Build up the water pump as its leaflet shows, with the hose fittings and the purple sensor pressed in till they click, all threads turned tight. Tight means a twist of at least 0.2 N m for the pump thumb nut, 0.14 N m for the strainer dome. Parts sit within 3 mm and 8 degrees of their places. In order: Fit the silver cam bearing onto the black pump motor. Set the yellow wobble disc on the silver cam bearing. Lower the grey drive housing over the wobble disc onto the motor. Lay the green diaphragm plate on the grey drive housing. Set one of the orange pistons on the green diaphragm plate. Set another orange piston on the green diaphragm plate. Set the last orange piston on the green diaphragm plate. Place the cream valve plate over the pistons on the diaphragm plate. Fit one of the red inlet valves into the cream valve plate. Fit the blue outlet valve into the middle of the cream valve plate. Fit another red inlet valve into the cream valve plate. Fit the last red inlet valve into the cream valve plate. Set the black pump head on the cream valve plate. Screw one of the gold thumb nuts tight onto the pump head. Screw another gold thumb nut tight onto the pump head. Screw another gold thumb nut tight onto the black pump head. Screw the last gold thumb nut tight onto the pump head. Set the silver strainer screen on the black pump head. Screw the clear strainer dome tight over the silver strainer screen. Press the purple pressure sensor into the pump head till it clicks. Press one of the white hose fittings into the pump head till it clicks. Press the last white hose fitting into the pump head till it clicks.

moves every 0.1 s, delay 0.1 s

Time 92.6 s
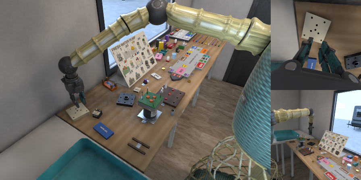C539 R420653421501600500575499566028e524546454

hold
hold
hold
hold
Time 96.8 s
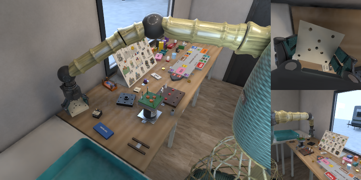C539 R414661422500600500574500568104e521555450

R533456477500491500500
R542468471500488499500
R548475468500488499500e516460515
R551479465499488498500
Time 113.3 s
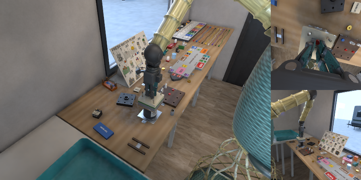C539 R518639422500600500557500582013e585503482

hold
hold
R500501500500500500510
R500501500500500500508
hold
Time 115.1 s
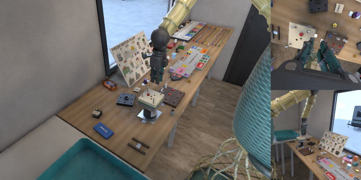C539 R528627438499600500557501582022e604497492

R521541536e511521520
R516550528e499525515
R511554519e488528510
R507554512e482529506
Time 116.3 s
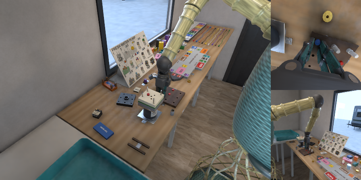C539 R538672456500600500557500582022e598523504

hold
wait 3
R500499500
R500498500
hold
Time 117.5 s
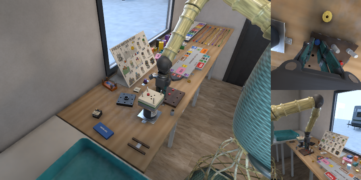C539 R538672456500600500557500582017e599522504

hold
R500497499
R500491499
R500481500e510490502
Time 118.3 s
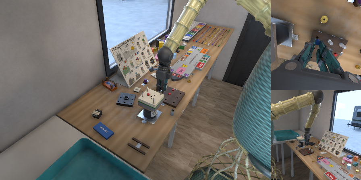C539 R538652455499600500557500582015e608510504

R493442484e517469490
R489447476e507472486
R484455465e494477481
R480468455e480483476
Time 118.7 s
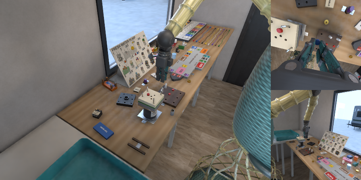C539 R534630447499600500557500582015e613500500

R477482448e468489472
R478494449e463495471
R481504456e465501474
R487514469e470507481
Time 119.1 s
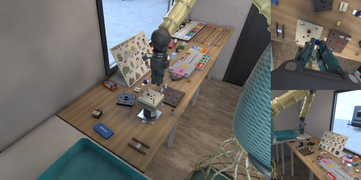C539 R524624423500600501557499582015e597494485

R494524484e477511490
R498526495e483513496
R499522499
R500514500
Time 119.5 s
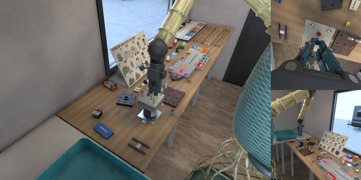C539 R522633419500600500557500582015e590498482

R501508500
R500503500
R500501500
hold
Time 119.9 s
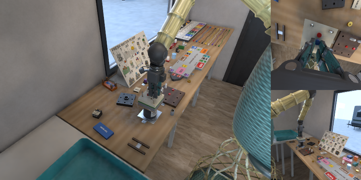C539 R522637419500600500557500582015e587500481

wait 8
R499501500
R499502499
R500503499
R500504500
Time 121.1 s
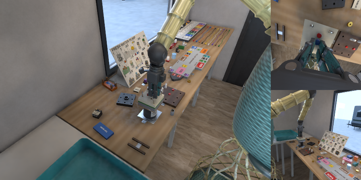C539 R522637419500600500557500582015e587500481

R500504500
R500504500
R500504500
R500504500
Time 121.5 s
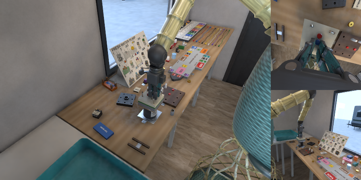C539 R522639419500600500557500582015e586501480

hold
hold
R501501500500500499510
R501501500500500499507
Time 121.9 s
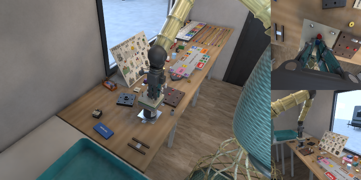C539 R522640419500600500557500582015e585501480

hold
R500500499
hold
hold
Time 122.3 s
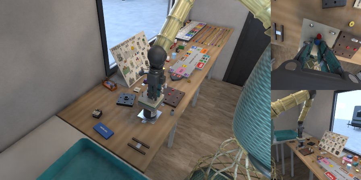C539 R522640419500600500557500582023e585501480

R500495500e503500503
R500488500e507496504
R500478500e512490503
R500468500e517485503
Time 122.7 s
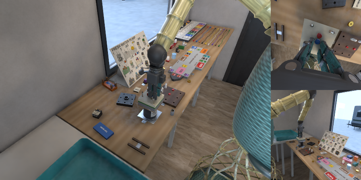C539 R522636419501600500557500582023e588499481

R505468505500499500500e522485507
R513478515e526489514
R522490527500496500500e532495522
R531503537500492500500e538502529
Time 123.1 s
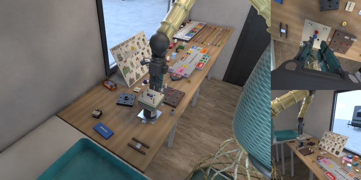C539 R526625423500600500555500583023e600494487

R536513542500490500500e539508532
R537521542500490500500e536512531
R535527540500489499500e531516528
R533532538500488499500e528519526
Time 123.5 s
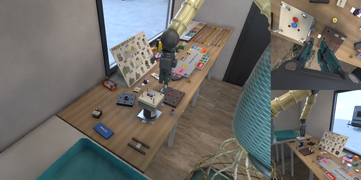C539 R542632442500600500542501591022e616500501

R530536535500489500500e523521523
R528540532501489500500e516524521
R523544526501490500500e507526517
R517547518500492499500e496527512
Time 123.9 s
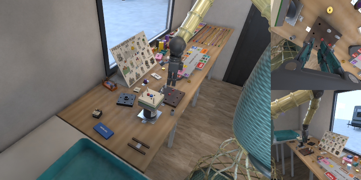C539 R553646456500600499528501596023e623507509

R510543511500494499500e489526508
R504536505501497500500e486523505
R501527501
R501519499
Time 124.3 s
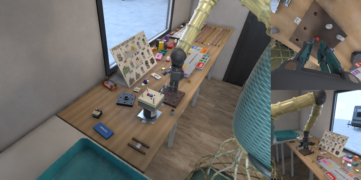C539 R558667462501600500519500598022e619521514

R500512499
R499506500
R499502500
R500501500
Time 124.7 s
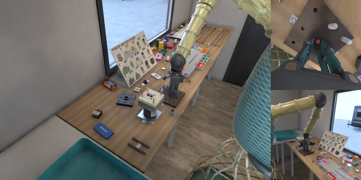C539 R558671462500600500519500598022e616523514

hold
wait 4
R500501499
hold
hold
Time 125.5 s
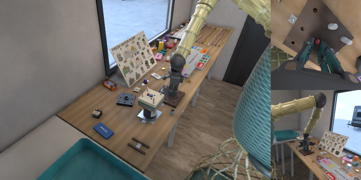C539 R558672462500600500519500598023e616523514

hold
R500500500500499500486
hold
R500500500500500500500
hold
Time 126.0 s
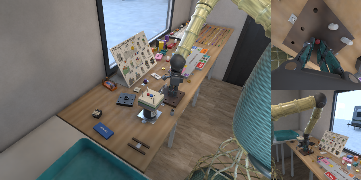C539 R558672462500600500518500598014e616523514

hold
hold
R500496499
R500491499
R499481500e510488500
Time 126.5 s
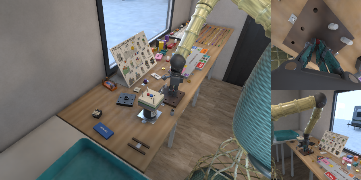C539 R558671462500600500518500598013e617522513

R499468499e517480499
R496456495500498500500e519472495
R491447489500494500500e516468490
R484445481500492499500e508468487
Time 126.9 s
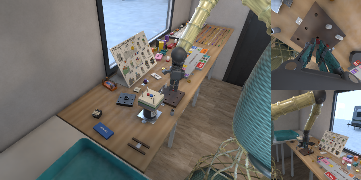C539 R558658461500600500517500599013e623514513

R478449474500492499500e498472484
R473455468500491500500e488477482
R470460463500491500500e480482480
R467467459500491500500e472486479
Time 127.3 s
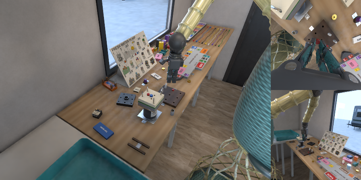C539 R547633448500600500503500600013e620500503

R464474457499491500500e465491476
R465485458499493500500e462496477
R469498462499495500500e462503479
R478511473500497500500e466509484
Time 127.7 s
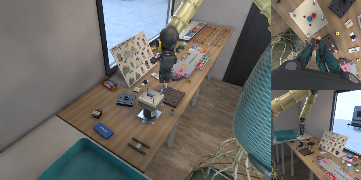C539 R533624430501600500491500600013e604497493

R489524486500498501500
R496527495
R500524499
R500516500
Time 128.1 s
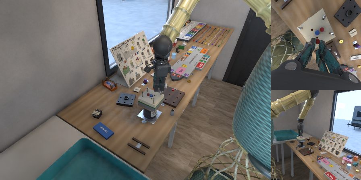C539 R528633424500600500488500599013e595502489

R500508499e497507503
R501503500e499505503
R501501501e500501501
R500500500
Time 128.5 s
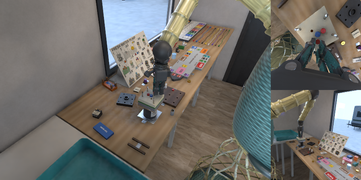C539 R528637424500600500488500599013e594504490

hold
hold
hold
hold
hold
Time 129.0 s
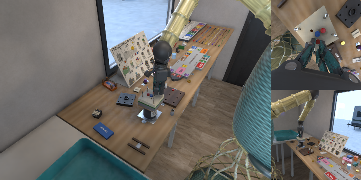C539 R528637424500600500488500599013e594504490

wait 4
R501502499
R501504499
R500504500
R500504500
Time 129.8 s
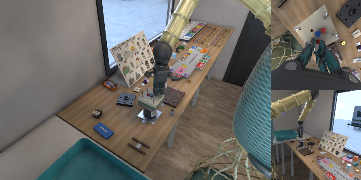C539 R528638424500600500488500599013e593504490

R500505500
R500505500
hold
R500501499
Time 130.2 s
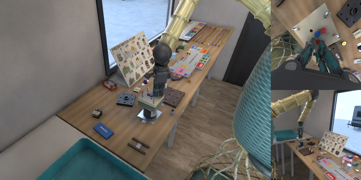C539 R528640424500600500488500599013e592505490

hold
hold
hold
R500500500500500500510
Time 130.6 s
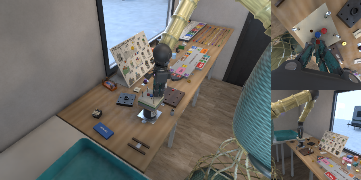C539 R528640424500600500489500599013e592505489

R500500500500500500507
hold
hold
hold
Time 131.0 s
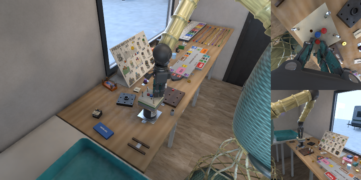C539 R528640424500600500488500599021e592505489

hold
R500495500
R500487500
R500477500e512490502
R500467500e518487504
